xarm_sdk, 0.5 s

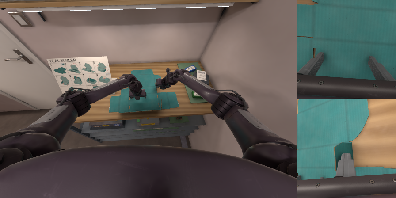R 670 -52 62, 40 36 -85, 12 -93 -34, 0. L 580 106 17, 27 3 -96, 12 -99 0, 100. Base. Head 3 58. Camera 123 3 731, 53 2 -85, 4 -100 0
right.set_servo_cartesian([669.7, -51.6, 62.0, -158.2, -24.4, -1.9])
right.set_gripper_position(0)
left.set_servo_cartesian([580.4, 106.0, 16.9, -180.0, -15.8, 6.8])
left.set_gripper_position(770)
base.move(0.0, 0.0, 0.0)
head.move(2.5, 58.0)

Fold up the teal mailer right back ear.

right.set_servo_cartesian([653.6, -5.7, 29.8, -159.4, -24.3, 1.1])
left.set_servo_cartesian([576.9, 107.3, 11.8, -179.7, -15.1, 6.1])
left.set_gripper_position(771)
base.move(0.0, -0.1, 0.0)
